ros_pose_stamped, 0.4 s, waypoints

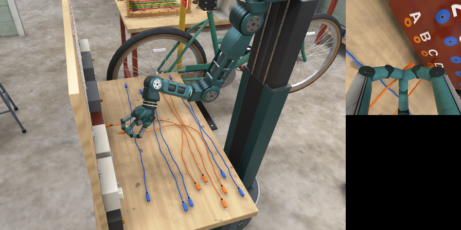R 588 0 64, 66 -13 -74, 21 -92 34, 1, tips 0 -9 137, 5 3 135, -9 5 137. Base. Camera 796 858 938, -33 -67 -66, -91 41 5
pose: {position: {x: 0.5875, y: 0.0004, z: 0.0643}, orientation: {x: 0.920, y: 0.159, z: 0.336, w: 0.127}}
gripper: {position: 0.0005}
thumb: {thumb_x: 0.0000, thumb_y: -0.0093, thumb_z: 0.1370}
index: {index_x: 0.0051, index_y: 0.0030, index_z: 0.1353}
middle: {middle_x: -0.0091, middle_y: 0.0053, middle_z: 0.1374}
base: {forward: 0.0000, left: 0.0000, turn_left: 0.000}

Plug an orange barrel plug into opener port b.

pose: {position: {x: 0.6284, y: 0.0245, z: 0.0593}, orientation: {x: 0.917, y: 0.207, z: 0.326, w: 0.102}}
gripper: {position: 0.0000}
thumb: {thumb_x: 0.0000, thumb_y: 0.0017, thumb_z: 0.1290}
index: {index_x: -0.0058, index_y: -0.0030, index_z: 0.1262}
middle: {middle_x: 0.0049, middle_y: -0.0027, middle_z: 0.1253}
base: {forward: 0.0002, left: 0.0000, turn_left: -0.001}
